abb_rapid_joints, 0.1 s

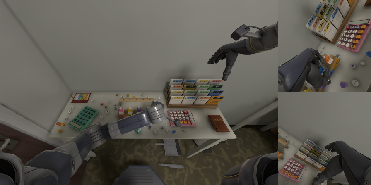R joints 68 92 -50 96 80 -96 24, 484 -343 434, 0 0 -100, 100 0 0, 96, tips 15 -12 123, 21 106 124, 4 106 125, -13 107 122, -28 104 102. L joints -7 41 -64 91 4 -87 43, 437 -109 123, 9 13 -99, -89 45 -2, 14, tips 17 -26 107, 17 -67 108, 6 -44 74, -10 -40 66, -22 -39 59. Torso joints 634. Base. Head 0 48. Camera 113 -2 694, 67 0 -74, 0 -100 0
T_ROB_R: MoveAbsJ [68.1,92.4,-50.0,95.5,79.6,-96.3,23.8], vmax, fine, tool0;
T_ROB_R: g_MoveTo 96.0;
T_ROB_R: Set_thumb [14.9,-12.0,123.1];
T_ROB_R: Set_index [21.1,105.6,124.2];
T_ROB_R: Set_middle [3.9,106.3,125.3];
T_ROB_R: Set_ring [-12.5,106.7,121.6];
T_ROB_R: Set_little [-28.1,104.4,102.2];
T_ROB_L: MoveAbsJ [-6.7,40.7,-63.6,91.3,4.0,-87.2,42.9], vmax, fine, tool0;
T_ROB_L: g_MoveTo 14.1;
T_ROB_L: Set_thumb [17.0,-26.4,106.6];
T_ROB_L: Set_index [17.5,-67.5,107.8];
T_ROB_L: Set_middle [6.3,-43.5,74.1];
T_ROB_L: Set_ring [-10.1,-39.9,66.1];
T_ROB_L: Set_little [-21.7,-38.5,59.1];
Set_torso [634.1];
Set_base [0.0,0.0,0.0];
Set_head [0.0,48.0];

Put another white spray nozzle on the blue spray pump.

T_ROB_L: MoveAbsJ [-18.6,42.3,-61.4,84.2,-0.4,-93.3,55.7], vmax, fine, tool0;
T_ROB_L: g_MoveTo 14.3;
T_ROB_L: Set_thumb [17.0,-26.2,107.0];
T_ROB_L: Set_index [17.7,-68.1,107.5];
T_ROB_L: Set_middle [6.3,-43.6,74.3];
T_ROB_L: Set_ring [-10.1,-39.9,66.2];
T_ROB_L: Set_little [-21.1,-38.7,58.4];
Set_base [0.0,0.1,0.0];
Set_head [-0.1,48.0];
